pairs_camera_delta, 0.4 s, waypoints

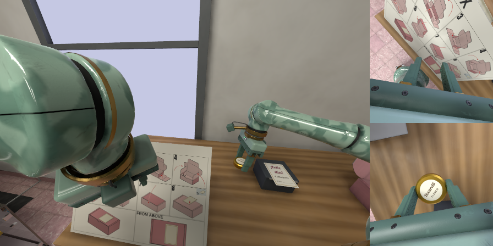R 226 157 490, -16 90 39, 6 -39 92, 57. L -109 125 247, -11 65 75, 87 -30 39, 40. Base. Camera 483, 0 -90 -44

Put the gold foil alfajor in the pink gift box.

R: position x=+101 y=-2 z=-31 rotation rx=-1.1 ry=+11.5 rz=+3.9 grip=-2 | L: position x=+0 y=+0 z=+0 | base forward=+0 left=+0 turn_left=+0.0
